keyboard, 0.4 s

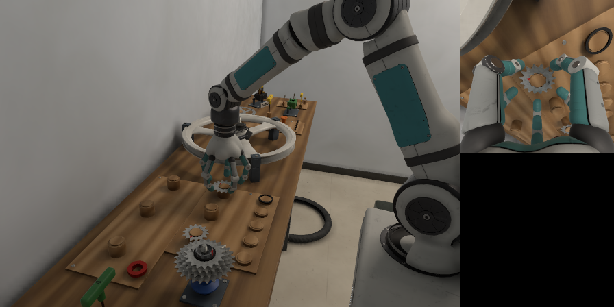R -8 503 849, 0 100 0, -17 0 -99, 79, tips 0 -47 147, 45 -15 147, 28 39 147, -28 38 146, -45 -14 147. Camera 553, 1 44 90, 100 -2 0

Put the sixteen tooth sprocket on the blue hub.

> f11 s1
